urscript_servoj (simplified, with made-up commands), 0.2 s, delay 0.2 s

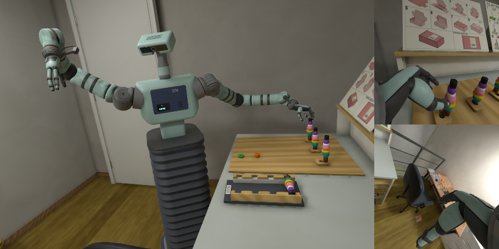R joints 39 127 -9 101 149 -91 42, 337 -420 514, 0 0 -100, 100 0 0, 81, tips 13 -10 103, 18 89 104, 3 90 105. L joints -39 46 55 77 120 -52 17, 161 743 135, 72 -28 -64, -43 -90 -8, 25, tips 13 -13 105, 13 -65 105, 5 -37 62. Torso joints 399. Base. Camera 1279 -111 565, -95 15 -29, 19 97 -13
right: servoj([0.6832, 2.2205, -0.1591, 1.7589, 2.6071, -1.5946, 0.7341])
right: rq_move(0)
right: set_thumb([0.013, -0.010, 0.103])
right: set_index([0.018, 0.089, 0.104])
right: set_middle([0.003, 0.090, 0.105])
left: servoj([-0.6851, 0.7945, 0.9523, 1.3394, 2.0931, -0.9109, 0.2998])
left: rq_move(175)
left: set_thumb([0.013, -0.013, 0.105])
left: set_index([0.013, -0.065, 0.105])
left: set_middle([0.005, -0.037, 0.062])
set_torso([0.399])
set_base([0.000, 0.000, 0.0000])

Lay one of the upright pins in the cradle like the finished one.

left: servoj([-0.5575, 0.6643, 1.0011, 1.2469, 2.2355, -0.9330, 0.2265])
left: rq_move(176)
left: set_thumb([0.013, -0.014, 0.105])
